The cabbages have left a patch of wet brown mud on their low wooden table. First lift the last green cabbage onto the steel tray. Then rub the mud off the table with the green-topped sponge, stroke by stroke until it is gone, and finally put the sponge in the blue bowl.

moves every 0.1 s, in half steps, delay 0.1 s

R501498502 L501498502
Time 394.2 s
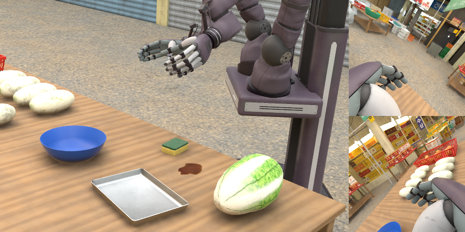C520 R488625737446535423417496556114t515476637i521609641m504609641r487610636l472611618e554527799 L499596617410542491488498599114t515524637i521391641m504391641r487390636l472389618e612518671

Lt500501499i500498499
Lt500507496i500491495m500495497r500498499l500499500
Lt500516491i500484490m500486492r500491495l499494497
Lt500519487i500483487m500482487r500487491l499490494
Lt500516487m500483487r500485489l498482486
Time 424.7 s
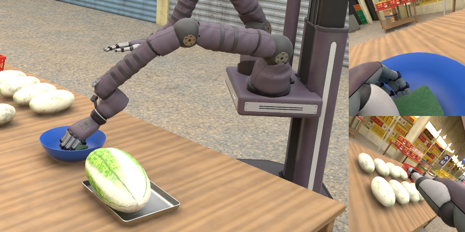C520 R460651796463593500407463509032t561618583i527659610m504670617r482661611l460633600e548532777 L417700675471592525574506567043t516489640i521432641m504431641r487432636l472435620e516586670

L504498502t499522500i500474500m500476500r500473500l501474501
L508478502t499520498i499478498m500480498r500478499l501477499
L516448502t500512498i499489498r500484498l500485497
L526410502t500503499m500496499r500495499l500492498
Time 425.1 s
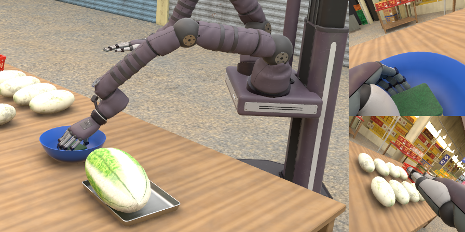C520 R460651796463593500407463509032t561618583i527659610m504670617r482661611l460633600e548532777 L418700676471593524574506567089t515510640i521406641m504407641r487405637l473407622e516585670

L538388506r500499500e538402482
L553382508r500502501e550390481
L570388508e558390483
L586400510e566392487
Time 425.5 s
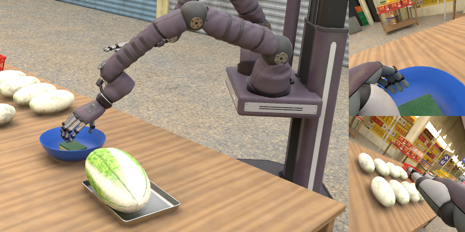C520 R460651796463593500407463509032t561618583i527659610m504670617r482661611l460633600e548532777 L423682676470592524574506567096t515513639i521403640m504403640r487401636l473400621e522568667

L594414511e567404489
L584436511
L568456508
L542478505
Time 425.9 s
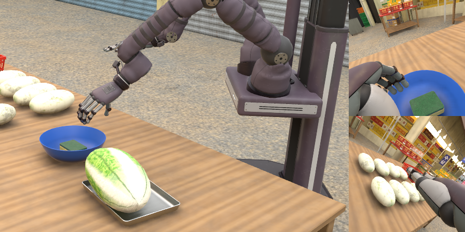C520 R460651796463593500407463509032t561618583i527659610m504670617r482661611l460633600e548532777 L439666678470592524574507567096t515513639i521403640m504403640r487401636l473400621e534550665

hold
L506496501
hold
hold
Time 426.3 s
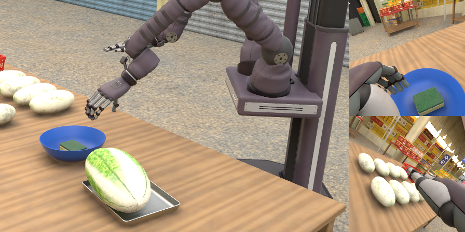C520 R460651796463593500407463509032t561618583i527659610m504670617r482661611l460633600e548532777 L444663678471592524574506567096t515513639i521403640m504403640r487401636l473400621e538546665

hold
hold
hold
hold
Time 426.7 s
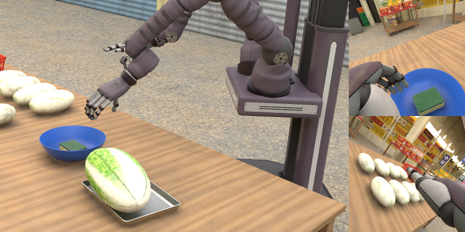C520 R460651796463593500407463509032t561618583i527659610m504670617r482661611l460633600e548532777 L444663678471592524574506567096t515513639i521402640m504403640r487401636l473400621e538546665

hold
hold
hold
hold
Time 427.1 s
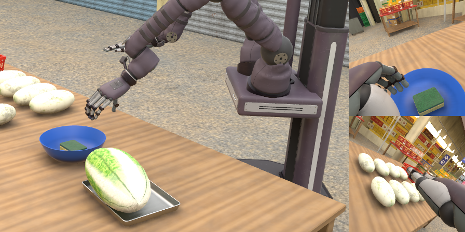C520 R460651796463593500407463509032t561618583i527659610m504670617r482661611l460633600e548532777 L444663678471592524574506567096t515513639i521402640m504403640r487401636l473400621e538546665

hold
L503498501498500501500
hold
hold
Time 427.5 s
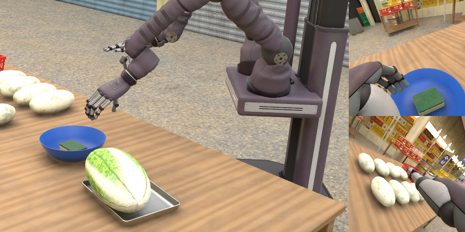C520 R460651796463593500407463509032t561618583i527659610m504670617r482661611l460633600e548532777 L444663678471592524574506567096t515513639i521402640m504403640r487401636l473400621e538546665

hold
hold
hold
hold
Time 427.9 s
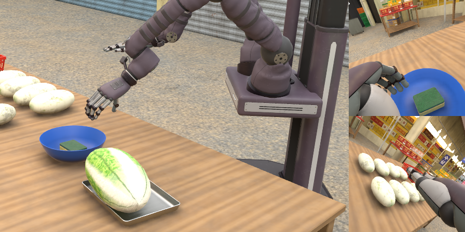C520 R460651796463593500407463509032t561618583i527659610m504670617r482661611l460633600e548532777 L444663678470592524574506567096t515513639i521402640m504403640r487401636l473400621e538546665

done
